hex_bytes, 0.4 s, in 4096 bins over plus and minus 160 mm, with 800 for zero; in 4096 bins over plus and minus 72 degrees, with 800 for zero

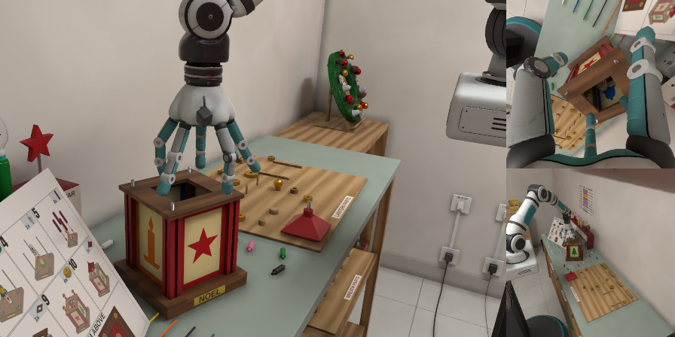R -69 287 760, 1 100 -1, -68 1 73, 113, tips 0 -66 149, 95 -31 143, 37 52 149, -37 52 149, -95 -31 143. Base. Camera 526, 2 34 94, 100 -6 0

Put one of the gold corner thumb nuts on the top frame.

8008008008008008000008007897E77E580780D8408567EB7C08567EA82B80E814800800800
